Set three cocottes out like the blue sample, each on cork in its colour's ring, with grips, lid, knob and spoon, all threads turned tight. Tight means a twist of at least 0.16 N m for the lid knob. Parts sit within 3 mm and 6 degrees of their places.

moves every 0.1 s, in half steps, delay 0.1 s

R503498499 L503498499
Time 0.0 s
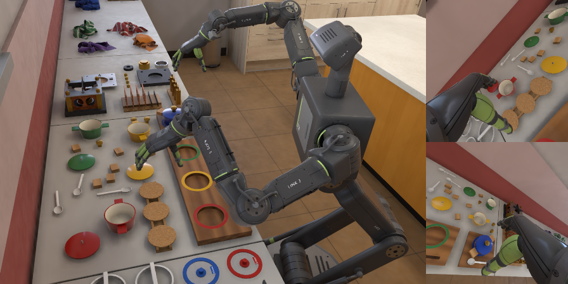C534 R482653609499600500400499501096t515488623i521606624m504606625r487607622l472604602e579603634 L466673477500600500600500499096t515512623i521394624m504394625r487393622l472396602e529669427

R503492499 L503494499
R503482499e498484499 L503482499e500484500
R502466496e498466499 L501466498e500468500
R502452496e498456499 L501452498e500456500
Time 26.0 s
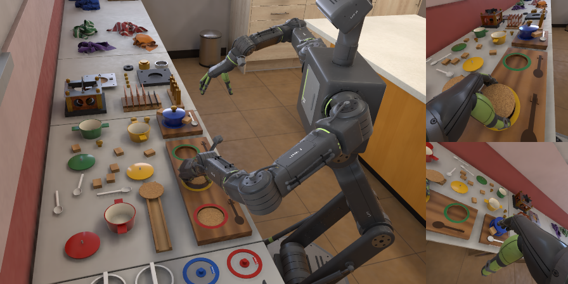C534 R510676605500600500400500501096t515488623i521606624m504606625r487607622l472604602e594625654 L494721522527589537585496448081t515502625i523402625m506409625r490459563l479461557e534654425

Lt500499500i500501500
Lt500500499i500501500m500501500r500500499l500500499
L503498499t500502500i500498500m500498500
Lt500504500i500495500m500496500
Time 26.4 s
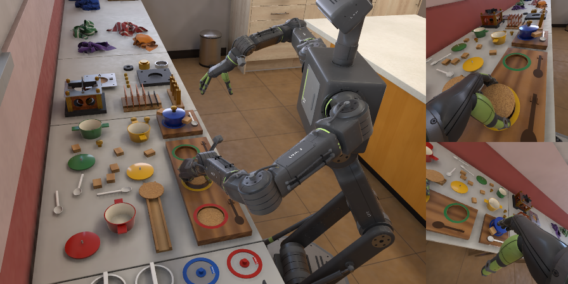C534 R510676605500600500400500501096t515488623i521606624m504606625r487607622l472604602e594625654 L493721522527589537585496448082t515502624i524402625m506409625r490459563l478461557e534654425

Lt500509499i500494500m500486500r500500501l501500501
Li500496500m500487500r500500502l501500502
Li500498499m500486499
Lm500485499r500500502l500500502
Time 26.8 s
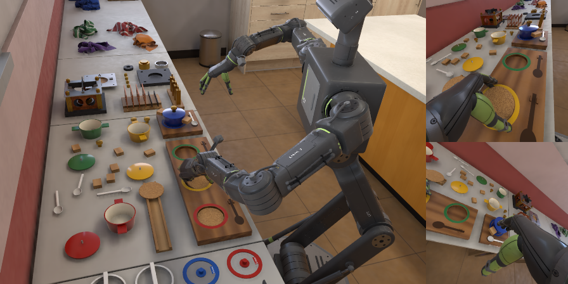C534 R510676605500600500400500501096t515488623i521606624m504606625r487607622l472604602e594625654 L494721522527589537585496448096t515511623i524395624m506404626r490459564l479461558e534654425

Lm500495500
Lm500501500r500501501
hold
Lm500503500
hold
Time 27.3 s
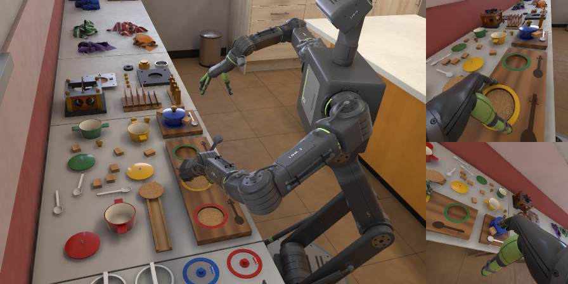C534 R510676605500600500400500501096t515488623i521606624m504606625r487607622l472604602e594625654 L494721522527589537585496448096t515512623i523398626m507393625r490460566l478461559e534654425

hold
hold
hold
Lm499501501
hold
hold
hold
hold
hold
hold
hold
hold
hold
Lm499500500
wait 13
Lm500499499
hold
hold
hold
hold
Lm499500501
hold
hold
hold
hold
L501492498
L497480497
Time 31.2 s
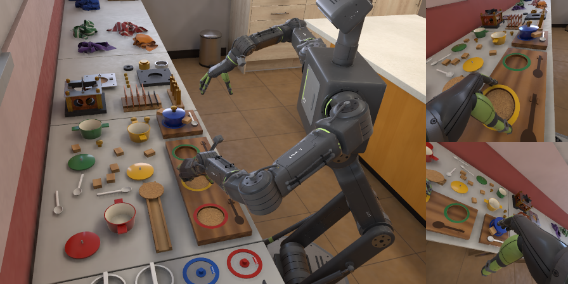C534 R510676605500600500400500501096t515488623i521606624m504606625r487607622l472604602e594625654 L494721522527589537585496448096t515512623i523398625m506393625r490460566l478461559e534654425

L479474488496496505500
L455478478487492510500m501500500
L432484470481488513500
L419490466476486515500
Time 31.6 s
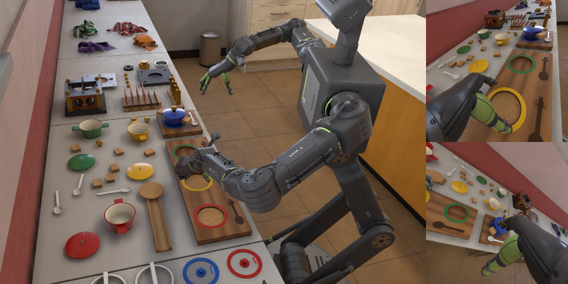C534 R510676605500600500400500501096t515488623i521606624m504606625r487607622l472604602e594625654 L486717518521592533588496452096t515512623i523398625m506393625r490460566l478461559e532651426

L415492465474484515500e475480531
L413494464474484515500e476482535
L415496465474484515500e477484538
L420496464475484513500e477486542
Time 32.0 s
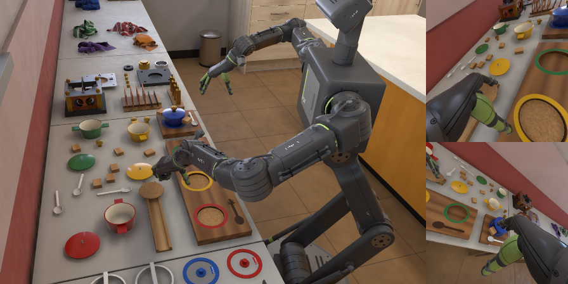C534 R510676605500600500400500501096t515488623i521606624m504606625r487607622l472604602e594625654 L467716510509598516593498463096t515512623i523398625m507393625r490460566l478461559e527647433

L432496470478486510500e480490541
L446494478483490510500e484492537
L469498486489494506500
L488496493
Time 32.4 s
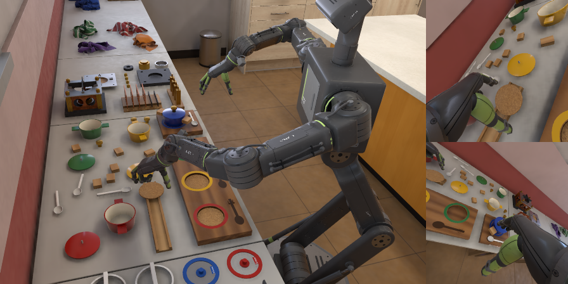C534 R510676605500600500400500501096t515488623i521606624m504606625r487607622l472604602e594625654 L452716504501600501596500472096t515512623i523398625m507393625r490460566l478461559e523645440

hold
hold
hold
hold
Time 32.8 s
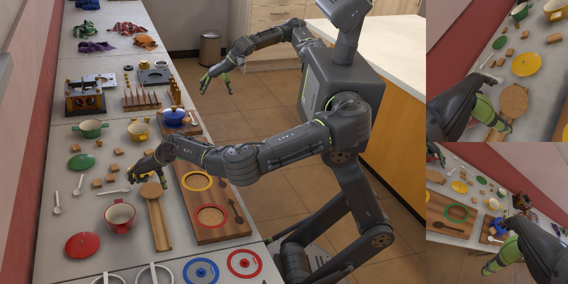C534 R510676605500600500400500501096t515488623i521606624m504606625r487607622l472604602e594625654 L451715504500600500596500473096t515512623i523398625m507393625r490460566l478461559e523645441

hold
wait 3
L505512509
L508526517
L511536520499500502500
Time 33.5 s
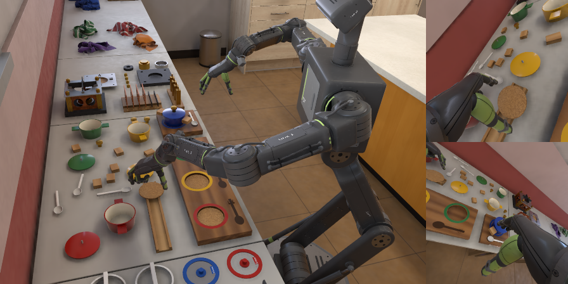C534 R510676605500600500400500501096t515488623i521606624m504606625r487607622l472604602e594625654 L452718505500600500596500473096t515512623i523397625m507393625r490460566l478461559e523646441

L508538517
L504534511
L502524501
L503512497
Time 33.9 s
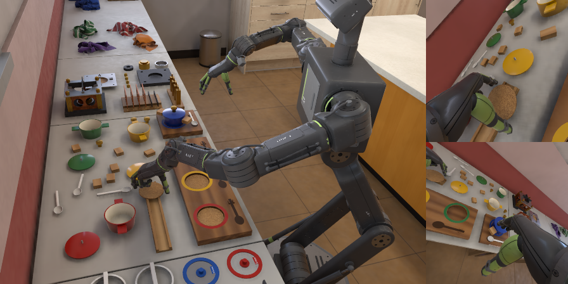C534 R510676605500600500400500501096t515488623i521606624m504606625r487607622l472604602e594625654 L453726508500600500596500473096t515512623i523397625m507393625r490460566l478461559e524652446

hold
hold
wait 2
Lt500490501i500507500m500509500
Li500509500m500512500
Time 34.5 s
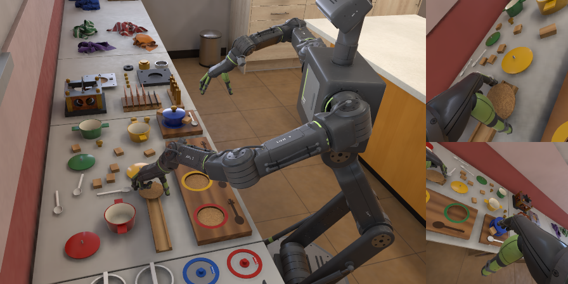C534 R510676605500600500400500501096t515488623i521606624m504606625r487607622l472604602e594625654 L453727508500600500596500473096t515509623i523399626m507396625r490460566l478461559e524652446

Lt500492501i500503500m500510500
Lt500499501i500497500
Lt500493501i500503500m500501500
Lt500489501i500506500m500502500r500500497l501500497
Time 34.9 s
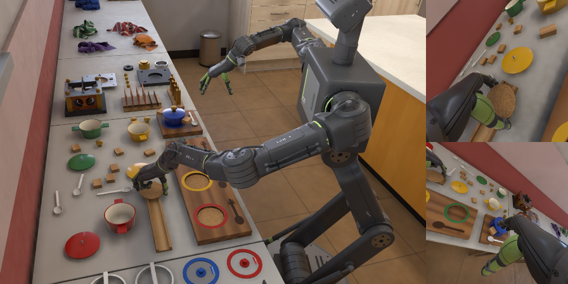C534 R510676605500600500400500501096t515488623i521606624m504606625r487607622l472604602e594625654 L453727508500600500596500473087t515504624i523402626m507403625r490460566l478461559e524652446

hold
Lm500504500r500500497
Li500504501r500500497l500500498
Ll500500498
L503492499r500500497l500499498
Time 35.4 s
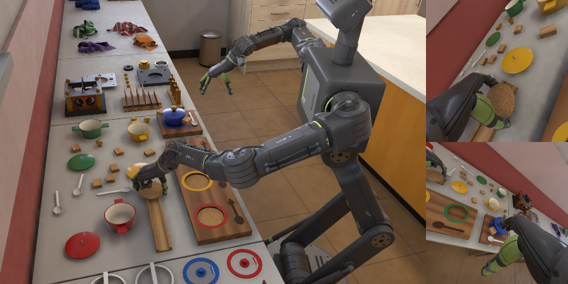C534 R510676605500600500400500501096t515488623i521606624m504606625r487607622l472604602e594625654 L453727508500600500596500473085t515502624i524403625m507402625r490460561l479461556e524652446

L503478499
L511464500r500499498l500499498
L539458506e501478472
L569460511500502500500e506480461
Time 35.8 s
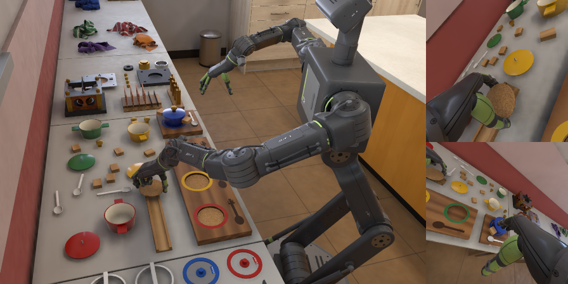C534 R510676605500600500400500501096t515488623i521606624m504606625r487607622l472604602e594625654 L455722509500600500596500473085t515502624i524403625m507402625r490460559l478459553e524649442

L591470516500504500500t501492501r500499499l500499499e511490461
L601482519501506498500e512498468
L606488518501506498500e511504474
L606492518501504498500e510508483
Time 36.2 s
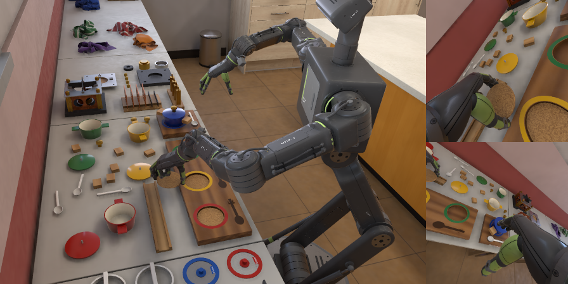C534 R510676605500600500400500501096t515488623i521606624m504606625r487607622l472604602e594625654 L474716513499600500595501470085t515502624i524403625m507402625r490459558l478458552e526648435

L605494520501504498500e509512489
L605494520500506500500e506512496
L606494518500506500500
L604494518499506497500
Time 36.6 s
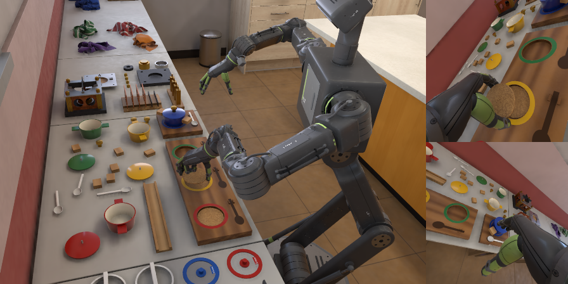C534 R510676605500600500400500501096t515488623i521606624m504606625r487607622l472604602e594625654 L497715517499600500594501466085t515502624i524403625m507402625r490459558l478458552e528651433

L599492518
L590494518500504500500e500522520
L572494515500504500500e498516519
L549496508e498510514
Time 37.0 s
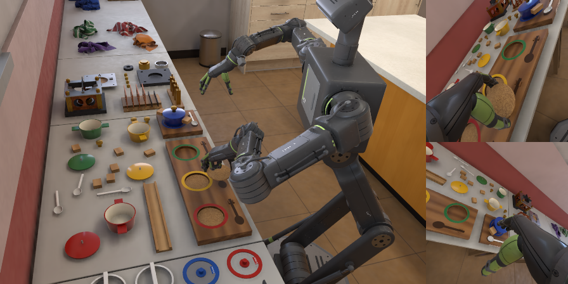C534 R510676605500600500400500501096t515488623i521606624m504606625r487607622l472604602e594625654 L516714521499600500593501463085t515502624i524403625m507402625r490459558l478458552e529655436

L525498502501502498500
hold
Lt499492501i499505501r500499499
hold
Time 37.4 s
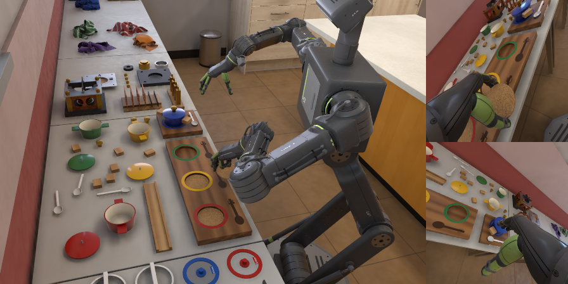C534 R510676605500600500400500501096t515488623i521606624m504606625r487607622l472604602e594625654 L522713522500600500593500462085t515502624i524403625m507402625r490458558l478458552e529656437

hold
hold
B504498498
B513494494
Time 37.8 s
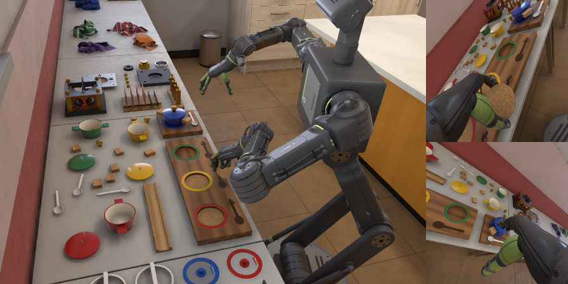C534 R510676605500600500400500501096t515488623i521606624m504606625r487607622l472604602e593625654 L522713522500600500593500462085t514503624i523403625m507402625r490458557l478458552e528656438

B525489489
B537484484
B545480481
B550478479
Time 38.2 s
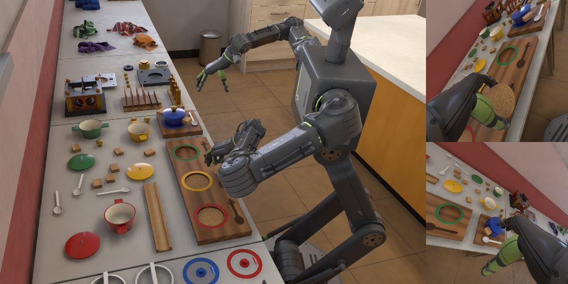C534 R502675614500600500400500505096t515488623i521606624m504606625r487607622l472604602e585625661 L511713531500600501591500459085t514503624i523403625m507402625r490458557l478458552e510656448

B552477478
B552477477
B548479479
B541482482
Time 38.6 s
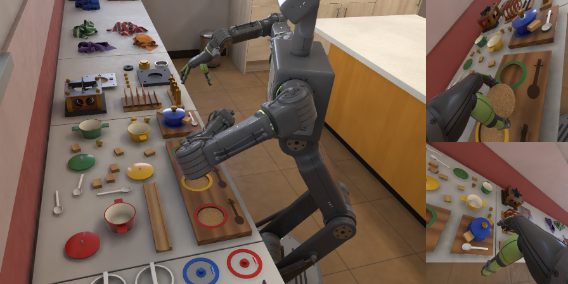C534 R487676630500600500401500511096t515488623i521606624m504606625r487607622l472604602e575625670 L490714546500600500588500453085t514503624i523403625m507402625r490458557l478458552e489656461

B532486486
Lt501492501 B522491490
B510496495
hold
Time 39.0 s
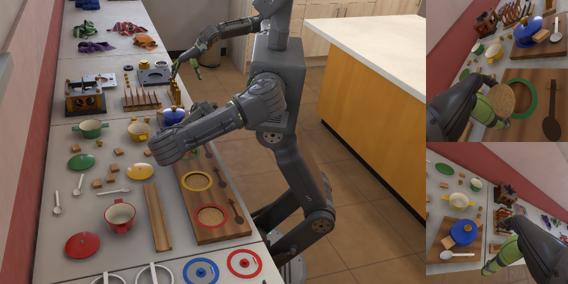C534 R477676642500600500401500515096t515488623i521606624m504606625r487607622l472604602e568624678 L477714558501600500586500449085t514503624i523403625m507402625r490458557l478458552e472656473

hold
hold
hold
hold
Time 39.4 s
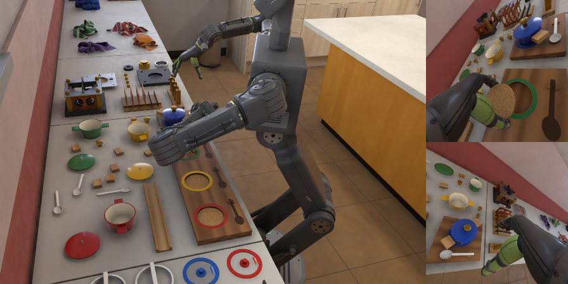C534 R478675641500600500401500515096t515488623i521606624m504606625r487607622l472604602e567625678 L478713558500600501586500449085t515503624i523403625m507403625r490458557l478458552e472656473

hold
hold
hold
hold
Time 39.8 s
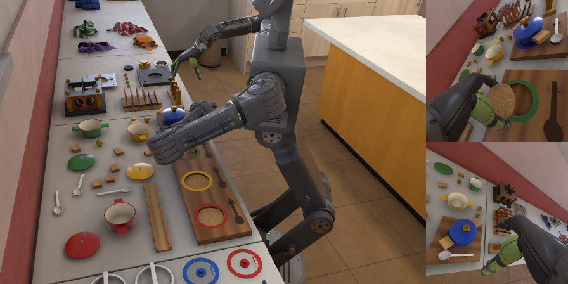C534 R477676642500600500401500515096t515488623i521606624m504606625r487607622l472604602e567625678 L477713559500600500586500449085t515503624i523403625m507403625r490458557l478458552e471656473

L509508510
L515520526
L519528532
L518528530
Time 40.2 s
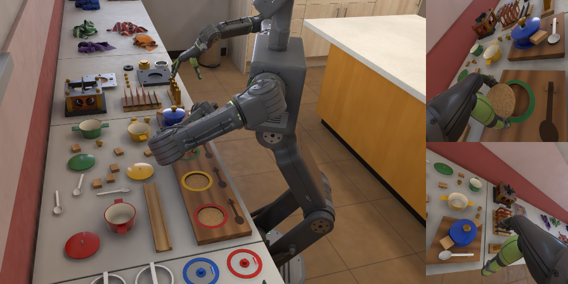C534 R477676642500600500401500515096t515488623i521606624m504606625r487607622l472604602e567625678 L479716562500600500586500449085t515503624i523403625m507403625r490458557l478458552e472660479

L512526518
L507524505
hold
L501502498
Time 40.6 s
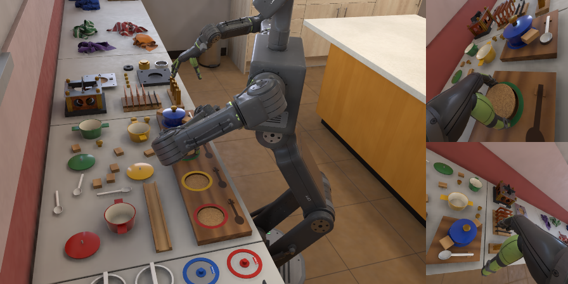C534 R477676642500600500401500515096t515488623i521606624m504606625r487607622l472604602e567625678 L481722566500600500586500449085t515503624i523403625m507403625r490458557l478458552e474664481

L501498498
hold
Lt500494501i500503501m500503501
Lt500498500i500501500m500501500
Lt500501500i500499500m500499500
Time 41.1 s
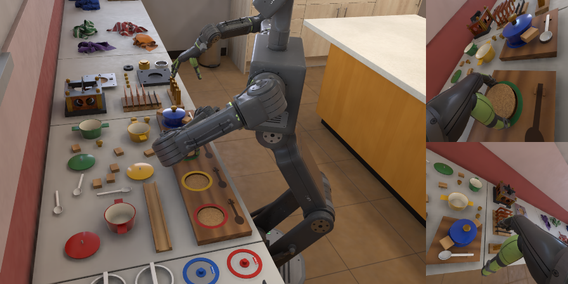C534 R477676642500600500401500515096t515488623i521606624m504606625r487607622l472604602e567625678 L481722566500600500586500449085t515503624i523403626m507402625r490458557l478458552e474664481

Lt500503500i500497500m500497500
Lt500505500i500498501m500495500
Lt500507499i500496500m500494500r500501504l500501502
Lt500504499i500496499l501503503
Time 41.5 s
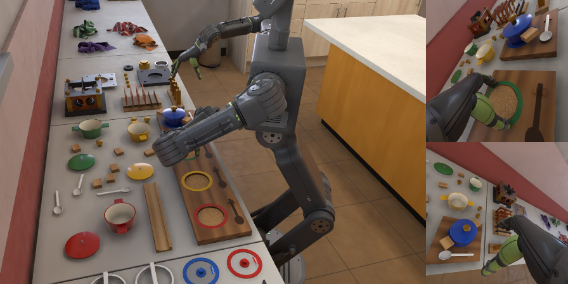C534 R477676642500600500401500515096t515488623i521606624m504606625r487607622l472604602e567625678 L481722566500600500586500449092t515507624i524400626m507399626r490458557l478458552e474664481

Lm500499500l500501503
L501496498r500500502l500500502
L501480498r500500502l500500502e491486505
L501462498
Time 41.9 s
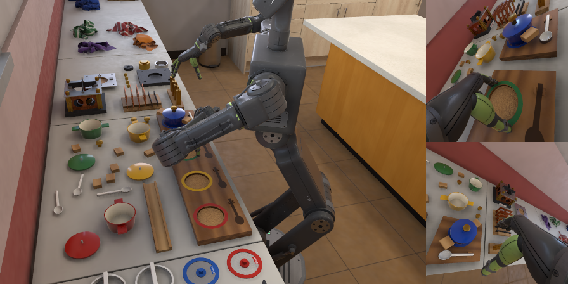C534 R477676642500600500401500515096t515488623i521606624m504606625r487607622l472604602e567625678 L481722566500600500586500449096t514511623i524397625m507396625r490459561l478460556e473662482

L503450499r500500502l500500502
L503450499
L501466498r500500502l501500502
hold
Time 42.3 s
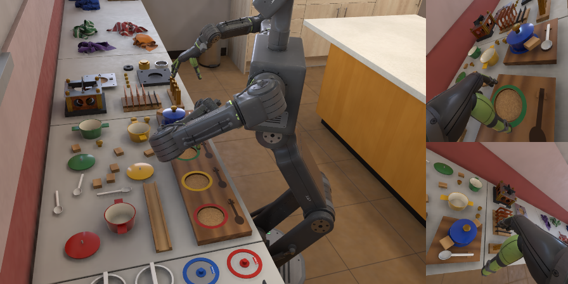C534 R477676642500600500401500515096t515488623i521606624m504606625r487607622l472604602e567625678 L481712566500600501586500449096t514511623i524397625m507396625r490459564l478460558e471659482

Lr500501502
hold
hold
hold
L489498486500504500500t501483501i500511500m500511500
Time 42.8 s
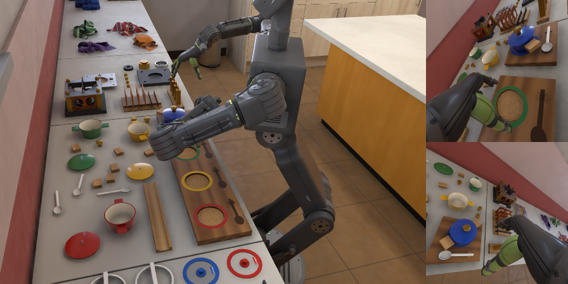C534 R477676642500600500401500515096t515488623i521606624m504606625r487607622l472604602e567625678 L481712566500600500586500449096t514511623i524397625m507396625r490460566l479460559e471659482

L472498470500510500500
L452498450500516500500t500486501i500510500m500511500e498460425
L437498435500520500500t500487500i500510500m500512500e505448406
L428498426500524500500t500486500i500511500m500512500e515444397
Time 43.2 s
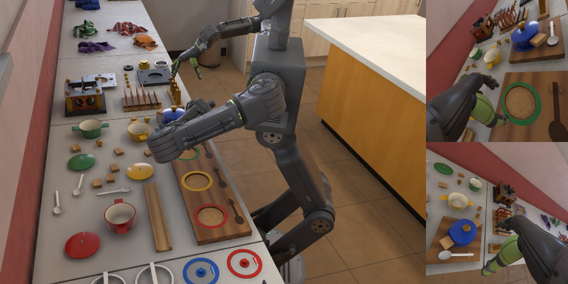C534 R477676642500600500401500515096t515488623i521606624m504606625r487607622l472604602e567625678 L471712556500600500580500440065t515491625i523411626m507411626r490460566l479460559e471651467

L423500422500526500500t500487500i500509500m500512500e523444403
L422498419501526498500t500490500i500511500m500512500e527442414
L421498421501526498500t500492500i500512500m500512500e526444431
L421498421500526500500t500498500i500506500m500506500e523446449
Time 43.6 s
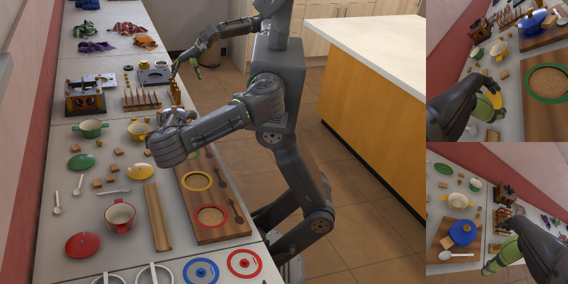C534 R477676642500600500401500515096t515488623i521606624m504606625r487607622l472604602e567625678 L454712539501600500567499425035t515477625i524426626m507427626r490460566l479460559e477639448

L423498422500526500500t500498500i500506500m500505500e515444465
L429498429500524500500t500497499i500504499m500503499r500500499
L435498434500522500500t500498500m500502500r499500500
L439498440500520500500i500501500
